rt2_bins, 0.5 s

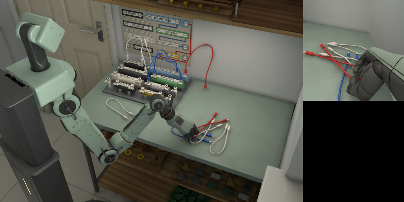R 574 -262 21, 40 4 -91, 1 -100 -5, 4, tips 23 39 127, 24 72 129, 8 52 88, -13 48 79. Base. Camera -414 -946 1249, 55 52 -65, 66 -75 -4

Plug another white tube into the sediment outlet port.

0 130 128 117 129 128 125 242 129 129 128 128 128 128 128 128 128 128 127 128 128 128 128
